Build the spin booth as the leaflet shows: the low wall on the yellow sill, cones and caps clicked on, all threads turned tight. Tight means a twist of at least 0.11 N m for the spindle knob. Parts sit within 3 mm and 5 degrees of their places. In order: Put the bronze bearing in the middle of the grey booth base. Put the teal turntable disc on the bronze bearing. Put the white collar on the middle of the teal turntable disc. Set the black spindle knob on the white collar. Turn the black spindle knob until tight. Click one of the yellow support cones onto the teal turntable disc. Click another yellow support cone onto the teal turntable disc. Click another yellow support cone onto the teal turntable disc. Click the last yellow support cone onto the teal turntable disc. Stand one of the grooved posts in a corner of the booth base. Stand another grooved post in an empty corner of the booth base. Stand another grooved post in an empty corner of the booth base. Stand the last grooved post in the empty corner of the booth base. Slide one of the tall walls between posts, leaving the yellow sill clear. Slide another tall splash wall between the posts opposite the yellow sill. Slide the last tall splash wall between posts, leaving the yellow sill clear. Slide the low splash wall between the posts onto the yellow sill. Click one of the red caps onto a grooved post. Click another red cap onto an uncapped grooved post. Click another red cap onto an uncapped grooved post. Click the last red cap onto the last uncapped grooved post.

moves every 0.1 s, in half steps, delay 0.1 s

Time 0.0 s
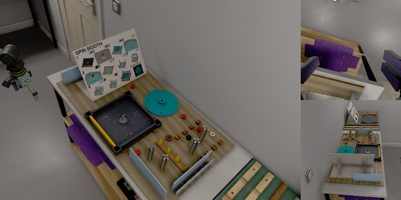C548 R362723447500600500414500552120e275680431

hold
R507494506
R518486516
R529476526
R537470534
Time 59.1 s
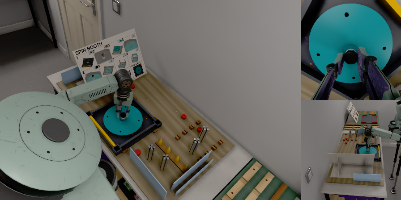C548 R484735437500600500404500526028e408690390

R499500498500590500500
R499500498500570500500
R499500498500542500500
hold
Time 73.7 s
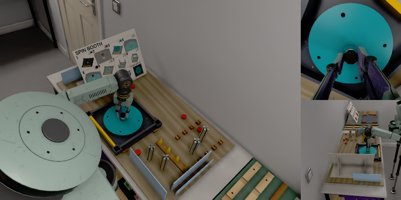C548 R484735437500600500406500535028e408690390

R499502498499572503500e501516508
R499502498501542502500
R499502498500514500500
hold
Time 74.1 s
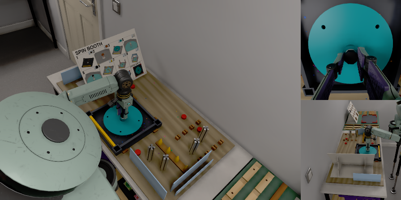C548 R484735437500600500436500577028e408693391

hold
R499502498498500501512
hold
R500500500500498500500
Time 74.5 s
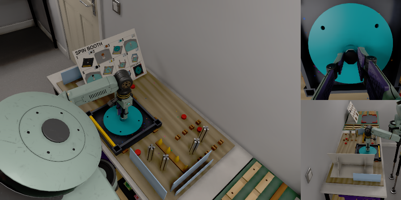C548 R484735437500600500437500578029e408693391

hold
hold
hold
R500500500500486500500
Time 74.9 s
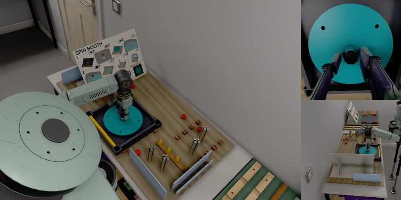C548 R484735436500600500437500577040e408693391

R500500500500458500500
R500500500500430500500
R500500500500412500500
R500500500500400500500
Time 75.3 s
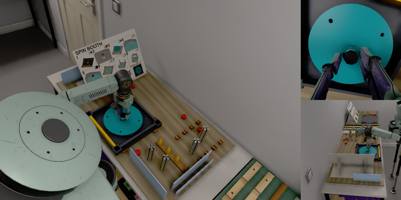C548 R484735436500600500413500550040e408691390

R500500500500396500500e502460484
R500500500500398500500
R500500500500396500500
R500500500502396499500e499486492
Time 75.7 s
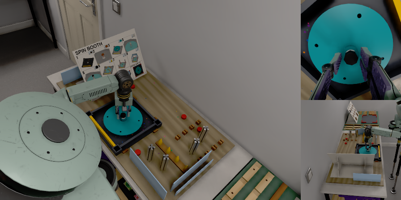C548 R484735436500600500403499476040e409683388

R500500500502396499500e498496496
R500500500500398500500e499498498
R500500500500398500500e501502502
R500498500500396500500
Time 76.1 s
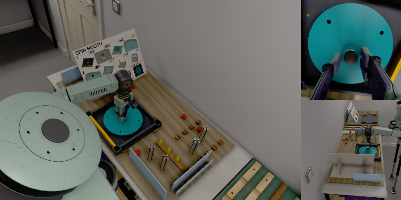C548 R484735436500600500447500415040e409681387

R500500500500396500500e498504501
R500500500502398499500e498504501
R500500500502396499500e497512503
R500500500500398500500
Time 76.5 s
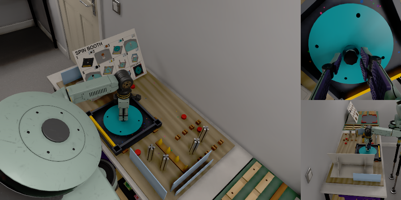C548 R484735437500600500520500402040e409681387

R500500500500398500500e501504502
R500500500500398500500e500502500
R500500500500396500500e497502499
R500500500500396500500e497500499
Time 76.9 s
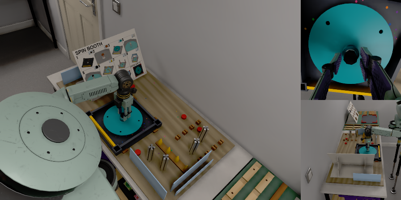C548 R484735436500600500582500443040e409681387

R500500500502396499500e501494497
R500500500500396500500e498504501
R500500500500396500500
R500500500500406500500e500500500
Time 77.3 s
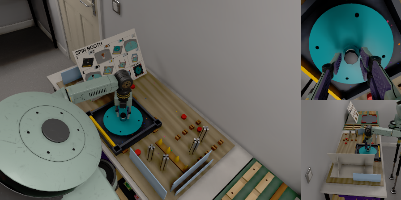C548 R484735436500600500599500517040e409681387

R500500500500420500500e497510503
R500500500500444500500
R500500500500474500500
hold
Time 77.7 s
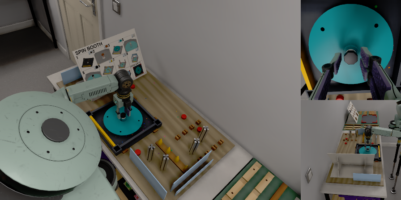C548 R484735437500600500578500563040e409681387

hold
R500500500500500500479
hold
hold
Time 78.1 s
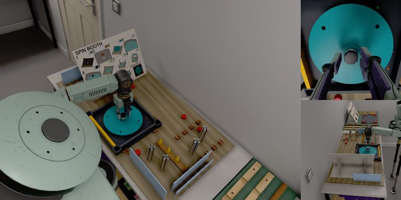C548 R484735436500600500577500564037e409681386

hold
hold
hold
R500500500500516500500
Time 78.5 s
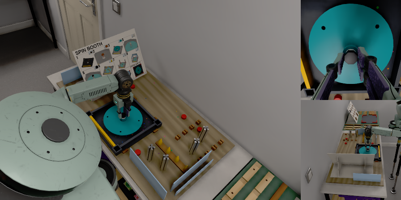C548 R484735436500600500577500564028e409681386

R500500500500544500500
R500500500500574500500
R500500500500596500500
R500500500500604500500e496544515
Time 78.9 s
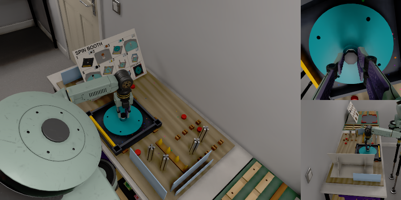C548 R484735436500600500596500529028e408684388

R500500500500610500500
R500500500500612500500e500514504
R502500499500610500500e500500500
R502500499500610500500e500498500
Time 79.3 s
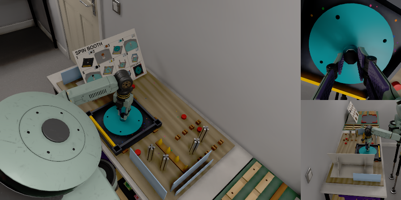C548 R484735436500600500587500450028e408690390

R502500499498610501500e499494498
R502500499500610500500
R502500499500608500500e500500500
R502500499498610501500e500498500
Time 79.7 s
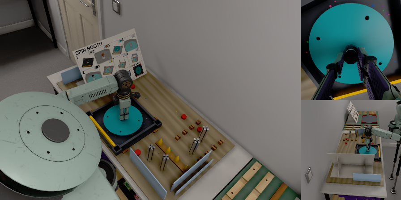C548 R484735437500600500524500403028e408691390

R502500499500612500500e503498501
R502500499500614500500e502496499
R502500499498612501500
R501500497498608501500e500498500
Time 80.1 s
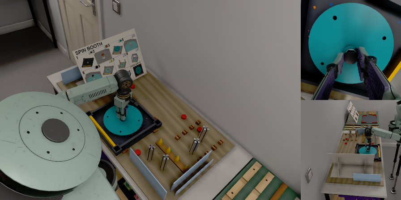C548 R484735437500600500445500417028e408690390

R501500497500608500500e498494496
R501500497500610500500e502494499
R501500497498612501500e503496501
R501500497498610501500
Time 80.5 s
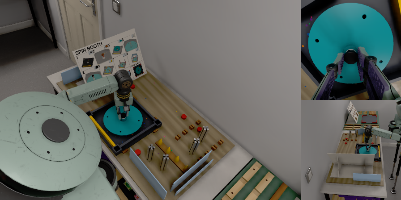C548 R484735437500600500401500483028e408690390

R501500497500610500500e500500500
R499500498500604500500e501492497
R499500498499588503500
R499500498499562503500
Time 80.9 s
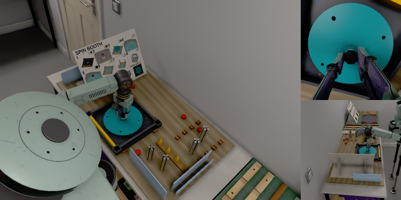C548 R484735437500600500417500555028e408690390

R502500499500532500500
hold
hold
R500502500500502500516
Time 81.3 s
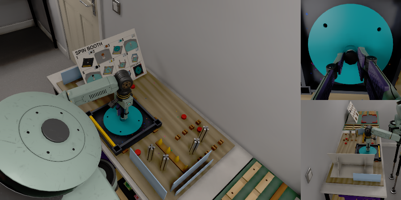C548 R484735436500600500429500571028e408692391

hold
hold
hold
hold
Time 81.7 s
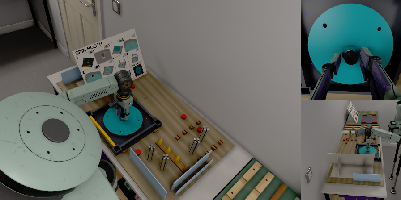C548 R484736436500600500430500571044e408692391

hold
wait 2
R500480500
R502460499500498500492
R510450493500494500500
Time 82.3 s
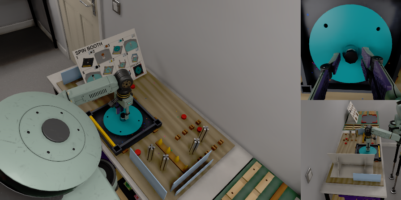C548 R484733436500600500430500571044e408692391

R523456483500488500500
R545470469500478500500
R564486456500470500500e529462511
R575494447500466500500e534460513
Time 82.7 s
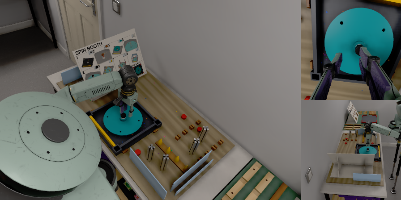C548 R491725431500600500422500562036e412685392

R578500445500464500500e540460515
R582502444499462498500e545480528
R581502442499462498500e551494536
R581502442499462498500e555492535
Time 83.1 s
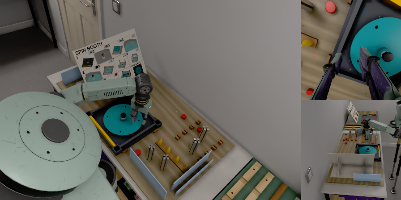C548 R508725419499600500408499539036e420678396

R580502444499464498500e561498538
R580500444499464498500e567498538
R580502444499462498500e573504540
R582502444499462498500e579498535
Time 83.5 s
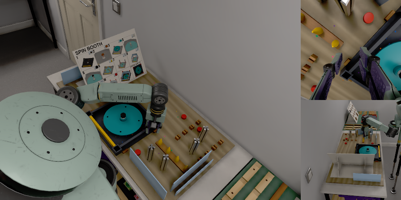C548 R525725407499600500401499512036e434677403

R578504445499464498500e581506534
R570510451500468500500e575504526
R558518459500472500500e565514523
R537522475499480498500e542528521
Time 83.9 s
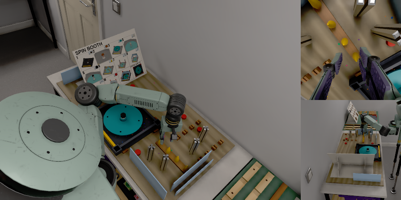C548 R541727396499600500401499487036e451677410

R518522487499490498500e520526515
R506516495e505512506
Re501504502
hold
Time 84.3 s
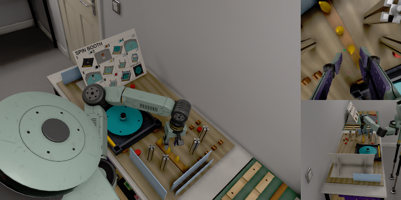C548 R544730393500600500402500480036e457681413

hold
hold
R500500500500498500500
R498510501
R498526501
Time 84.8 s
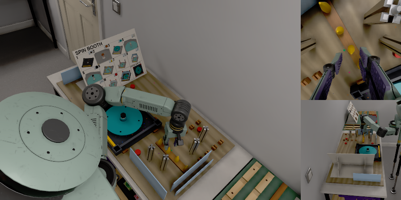C548 R544730393500600500402500480036e457681413

R498544501
R499558503
R500556500
R500540500
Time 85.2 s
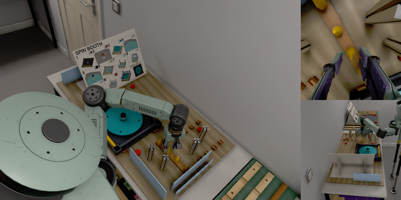C548 R544739393499600500402499479036e457685415

R499522498
hold
R500502500
hold
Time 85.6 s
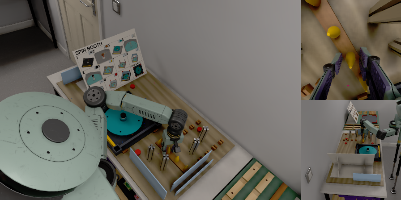C548 R544745393500600500402499479036e457687415

hold
R500500500500500500473
hold
hold
hold
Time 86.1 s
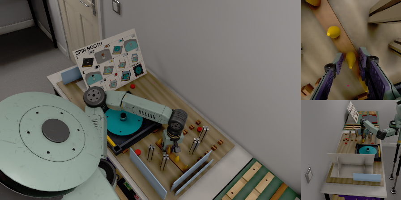C548 R544745393500600500402500479030e457687415

hold
hold
hold
hold
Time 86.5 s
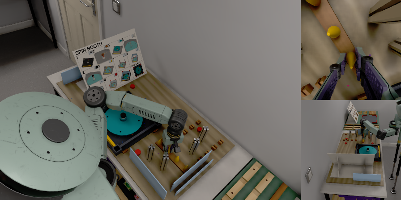C548 R544745393500600500402500479018e457687415

hold
hold
R500484500
R501466502
R495446504
